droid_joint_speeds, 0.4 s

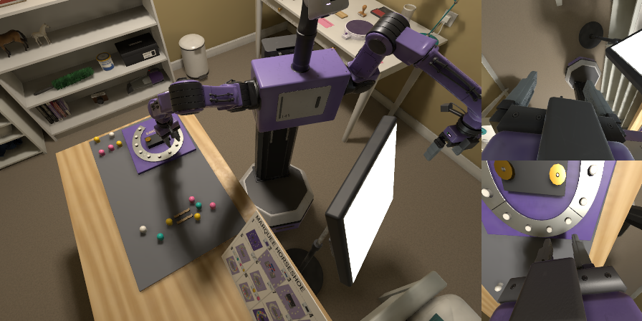R joints 137 28 -92 134 85 -54 7, 17 -541 100, 0 0 -100, -54 84 1, 40. L joints 160 -16 -37 105 50 -81 -19, 438 390 306, 0 0 -100, 0 -100 0, 94. Torso joints 738. Base. Camera 834 -356 1060, -56 8 -83, 19 98 -3

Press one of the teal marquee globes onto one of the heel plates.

[-0.10, -0.61, 0.61, 0.09, -0.05, 0.09, 0.77, 0.58, 0.00, 0.00, 0.00, 0.00, 0.00, 0.00, 0.00, 0.00, -0.001, 0.000, 0.000, 0.000]
